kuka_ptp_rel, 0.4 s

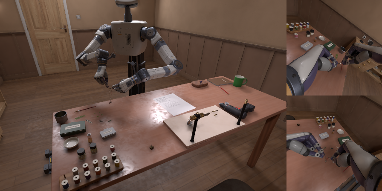R joints 55 12 -63 96 30 -81 74, 565 80 195, -6 33 -94, 100 0 -7, 0, tips 9 43 124, 18 45 124, 6 45 63, -10 43 56, -22 42 51. L joints 23 46 -34 101 85 -33 39, 563 128 193, -2 -90 -43, -100 -1 6, 0, tips 10 -42 124, 18 -45 124, 6 -45 63, -10 -43 56, -22 -42 51. Torso joints 725. Base. Camera 1404 680 660, -82 -32 -47, -37 93 1

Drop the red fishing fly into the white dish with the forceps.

R: PTP_REL {A1 2.23, A2 6.11, A3 3.96, A4 -7.00, A5 8.26, A6 7.43, A7 -11.57}
R: GRIP(0.6)
L: PTP_REL {A1 9.66, A2 -12.11, A3 -4.93, A4 -10.22, A5 -10.13, A6 -1.49, A7 6.41}
